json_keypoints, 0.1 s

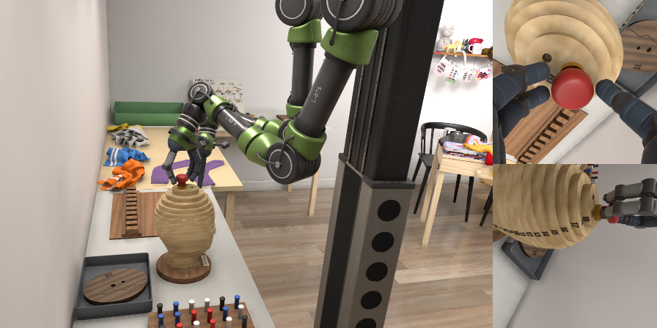R 365 -237 285, 24 90 -36, 9 35 93, 126, tips 0 -103 127, 12 102 129, -12 102 129. L 414 -93 299, 1 0 -100, 79 62 1, 39, tips 0 27 145, 12 -29 146, -12 -29 147. Base. Camera 414 1036 740, -15 -93 -33, -99 14 7
{"right": {"points": [336.1, -344.9, 328.4, 358.6, -262.1, 217.2, 372.1, -211.4, 353.5], "thumb": [0.0, -103.2, 126.6], "index": [11.5, 102.4, 128.6], "middle": [-11.5, 102.0, 128.8]}, "left": {"points": [412.6, -92.6, 418.9, 436.8, -74.3, 299.1, 390.4, -110.9, 298.7], "thumb": [0.0, 26.9, 144.7], "index": [11.5, -29.4, 146.2], "middle": [-11.5, -29.2, 146.5]}, "base": [0.0, 0.0, 0.000]}

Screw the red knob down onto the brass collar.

{"right": {"points": [336.6, -345.3, 328.1, 359.0, -262.5, 216.8, 372.6, -211.8, 353.2], "thumb": [0.0, -102.6, 127.4], "index": [11.5, 101.9, 128.9], "middle": [-11.5, 102.3, 128.5]}, "left": {"points": [413.4, -93.2, 418.7, 438.8, -73.6, 298.9, 389.8, -112.2, 298.4], "thumb": [0.0, 30.5, 145.5], "index": [11.5, -28.9, 146.4], "middle": [-11.5, -29.5, 146.6]}, "base": [0.1, 0.0, 0.000]}
